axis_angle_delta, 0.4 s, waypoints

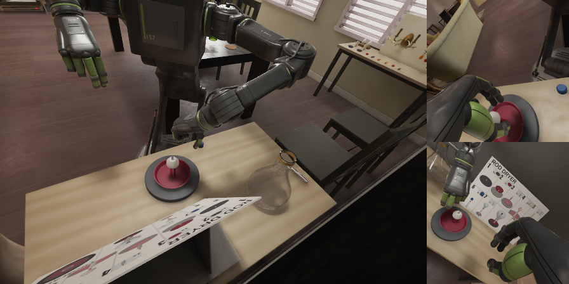R 445 -55 1088, 0 -1 -100, 74 67 -1, 19, tips 15 30 124, 24 64 125, 6 64 125, -10 40 66, -21 39 59. L 436 191 918, 0 1 -100, 35 94 0, 35, tips 15 -22 125, 24 -71 125, 6 -73 126, -10 -40 66, -21 -40 59. Base. Camera 869 276 1379, -70 -1 -71, -15 98 13

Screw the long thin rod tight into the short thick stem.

right position: 0.0 0.1 0.0; rotation: -0.98 -0.19 -0.06 0.1; gripper: 2.0; thumb: 0.0 0.0 0.0; index: 0.0 0.0 0.0; middle: 0.0 -0.1 0.0; ring: 0.0 0.0 0.0; little: 0.1 0.0 0.0
left position: -6.8 7.8 -0.3; rotation: -0.03 0.02 1.00 14.8; gripper: 2.5; thumb: 0.0 -0.4 -0.1; index: 0.0 0.2 0.0; middle: 0.0 0.5 -0.1; ring: 0.0 0.0 -0.1; little: 0.0 0.0 0.0
base: 0.0 0.0 0.0
